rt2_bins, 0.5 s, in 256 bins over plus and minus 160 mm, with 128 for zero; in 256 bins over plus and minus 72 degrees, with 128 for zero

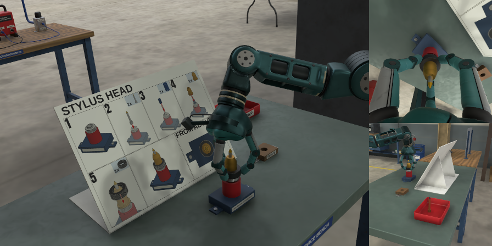R 476 402 948, 0 0 -100, 20 -98 0, 39, tips 0 -28 152, 23 13 151, -24 14 152. Camera -39 997 1448, 67 -60 -43, -69 -71 -8

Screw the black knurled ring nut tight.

0 128 128 128 128 128 63 177 128 107 136 150 141 141 103 142 141
